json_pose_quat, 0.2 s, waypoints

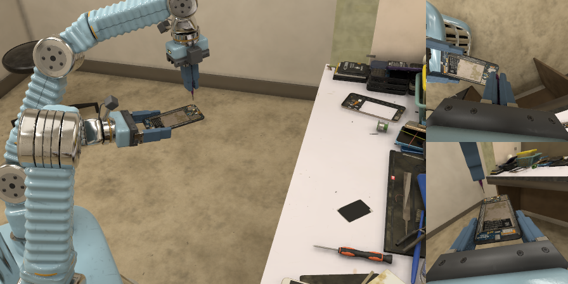R 424 94 16, 98 -4 -21, -4 -100 0, 75. L 528 120 88, 0 0 -100, 100 9 0, 7. Camera 166 -832 695, 31 72 -62, 90 -44 -6
{"right": {"position": [0.424, 0.094, 0.016], "rotation": [0.013, 0.778, -0.013, 0.629], "gripper": 0.075}, "left": {"position": [0.528, 0.120, 0.088], "rotation": [0.001, -0.673, -0.739, -0.001], "gripper": 0.007}}

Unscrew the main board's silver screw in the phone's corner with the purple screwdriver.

{"right": {"position": [0.423, 0.094, 0.017], "rotation": [0.013, 0.777, -0.013, 0.629], "gripper": 0.065}, "left": {"position": [0.528, 0.120, 0.083], "rotation": [0.000, -0.914, -0.406, 0.000], "gripper": 0.000}}
